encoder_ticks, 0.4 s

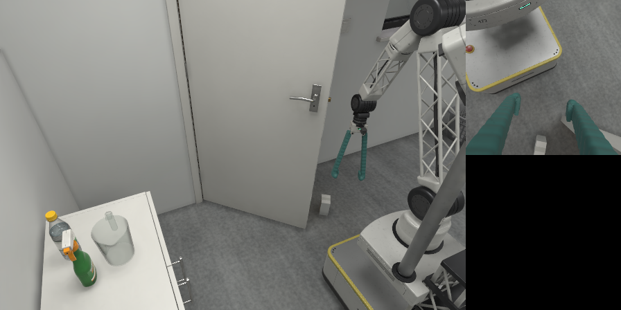R joints 2 20 140 12 30 19, 505 31 593, -15 11 -98, 52 85 2, 111. Torso joints 187. Camera -464 1076 1789, 73 -28 -63, -38 -92 -3
2067,2271,3637,2189,2394,2259,111,187

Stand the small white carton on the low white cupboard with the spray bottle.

2128,2394,3551,2176,2386,2232,111,187
